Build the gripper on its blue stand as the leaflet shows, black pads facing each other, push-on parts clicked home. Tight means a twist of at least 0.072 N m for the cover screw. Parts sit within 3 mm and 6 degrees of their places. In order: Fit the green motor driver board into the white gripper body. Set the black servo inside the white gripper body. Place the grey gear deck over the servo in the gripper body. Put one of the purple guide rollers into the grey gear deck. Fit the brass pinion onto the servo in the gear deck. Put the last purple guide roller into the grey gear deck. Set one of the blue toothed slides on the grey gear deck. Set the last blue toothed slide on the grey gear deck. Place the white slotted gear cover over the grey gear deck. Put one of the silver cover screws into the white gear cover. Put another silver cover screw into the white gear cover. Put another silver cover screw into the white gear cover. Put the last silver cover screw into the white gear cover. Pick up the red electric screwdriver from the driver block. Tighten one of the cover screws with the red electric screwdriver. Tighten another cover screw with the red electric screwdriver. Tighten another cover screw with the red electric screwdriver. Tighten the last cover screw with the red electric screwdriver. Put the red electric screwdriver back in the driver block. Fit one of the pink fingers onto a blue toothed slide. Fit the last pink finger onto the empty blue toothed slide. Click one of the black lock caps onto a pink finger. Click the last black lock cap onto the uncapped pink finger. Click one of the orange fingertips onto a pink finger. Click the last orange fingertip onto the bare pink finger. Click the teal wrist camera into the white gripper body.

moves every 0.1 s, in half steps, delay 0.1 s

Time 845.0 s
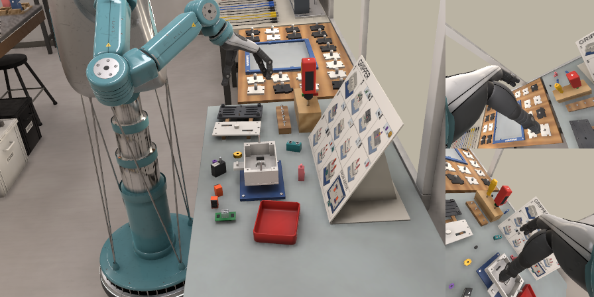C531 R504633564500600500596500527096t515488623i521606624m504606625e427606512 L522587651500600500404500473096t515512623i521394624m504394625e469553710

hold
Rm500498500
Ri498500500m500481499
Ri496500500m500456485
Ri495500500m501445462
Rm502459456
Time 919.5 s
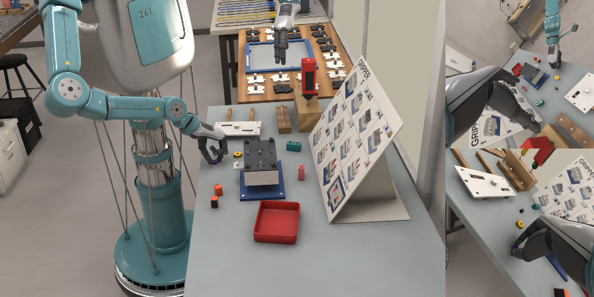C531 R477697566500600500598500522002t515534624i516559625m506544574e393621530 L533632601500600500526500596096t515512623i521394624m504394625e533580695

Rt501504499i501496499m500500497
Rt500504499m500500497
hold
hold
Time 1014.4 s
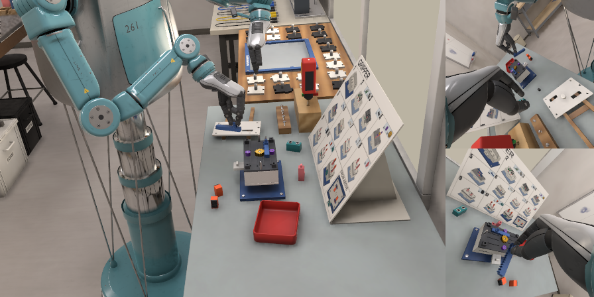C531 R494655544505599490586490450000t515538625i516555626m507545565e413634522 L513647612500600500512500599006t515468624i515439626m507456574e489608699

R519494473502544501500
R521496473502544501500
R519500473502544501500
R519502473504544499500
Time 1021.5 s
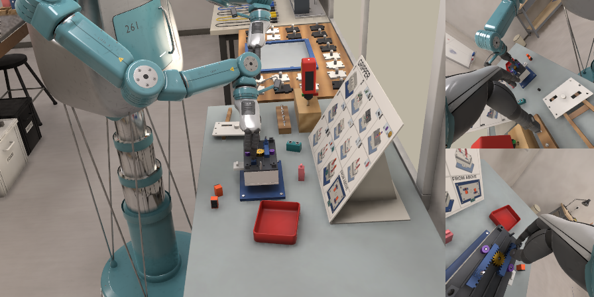C531 R504672530497600496494496400005t515532624i516561625m507544574e441617527 L513646612500600500512500599096t515512623i523394624m506395626e489608699

R500478500e507488489 L489520499
R500460500500498500500t500497500i500504500e509480476 L478538496
R496458495500486500500t500492500i500508500e499486463 L467558495t500499500
R491468490501474502500i499508500e485496452 L458574494
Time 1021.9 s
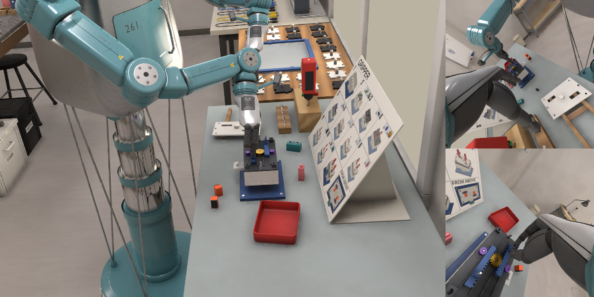C531 R505666530497600496496496400008t515530624i516563625m507544574e442614523 L510652612500600500512500599096t516512623i524396625m506394626e485610700

R483476484501466502500i499505500e475500445 L452584494
R480480481500464500500e467500439 L450588493
R476484478502462499500e462496438 L452586494
R476486478502462499500 L458580494
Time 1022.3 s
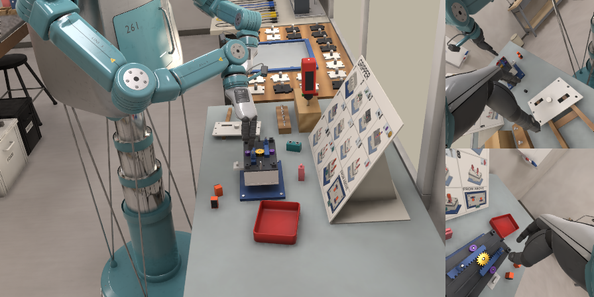C531 R501661527499600496521496402017t515524624i515569625m507544574e435614510 L500670611500600500512500599096t516511623i524397625m506394626e476618699

R475486479502464501500 L470570497
R474488477501464502500 L480560498
R476488476500464500500 L491548499
R476488476502464499500 L498534501
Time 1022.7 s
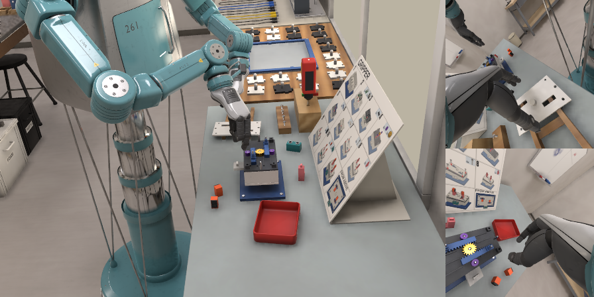C531 R495658522499600496547497412017t515524624i515569625m507544574e425612498 L494685610500600500512500599096t516511623i524397625m506394626e470622696

R476490476502464499500 L500518500
R474490477502462501500e453474448
R474490477501462502500e451470448
R475490474500464500500e446470454
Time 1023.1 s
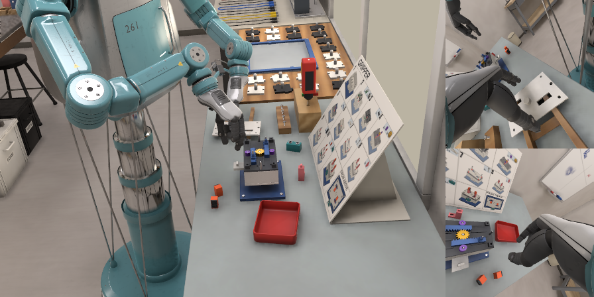C531 R490656518500600497567497426017t515524624i515569625m507544574e417608490 L494688610500600500512500599096t516511623i524397625m506394626e470623696

R475490474502464499500
R474492477502464501500
R474492477502464501500
R474492477502462501500
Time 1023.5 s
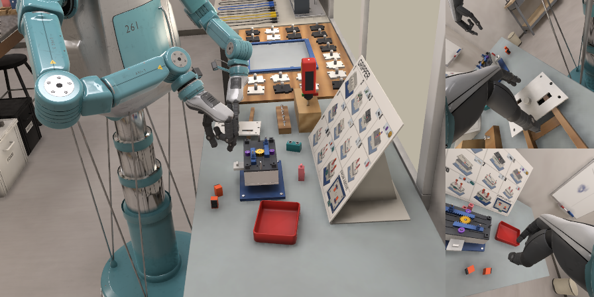C531 R484654512501600498587498450017t515524624i515569625m507544574e402600480 L494688610500600500512500599096t516511623i524397625m506394626e470622696

R473490475502462501500
R474490477500464500500
R476490476500464500500
R476492476502464501500
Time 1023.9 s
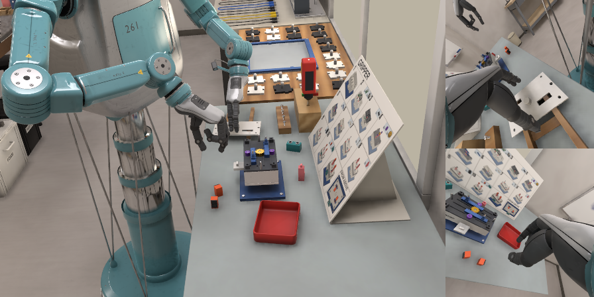C531 R478652507501600498597499476017t515524624i515569625m507544574e391593475 L494688610500600500512500599096t516511623i524397625m506394626e470622696

R475492474502464501500
R473490475501462502500
R474490477501462502500
R476490476502464499500
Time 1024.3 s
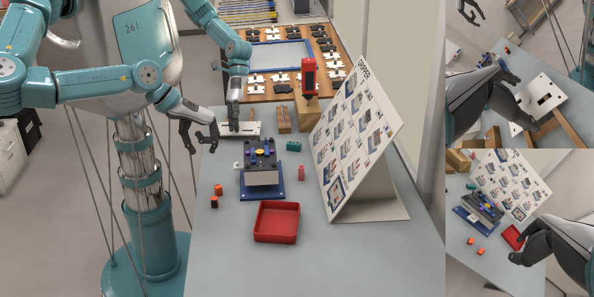C531 R473650502500600499600500503017t515524624i515569625m507544574e382586473 L494688610500600500512500599096t516511623i524397625m506394626e470622696

R478490475502466499500
R478492477501468502500
R482492483501472502500
R485492486500476500500
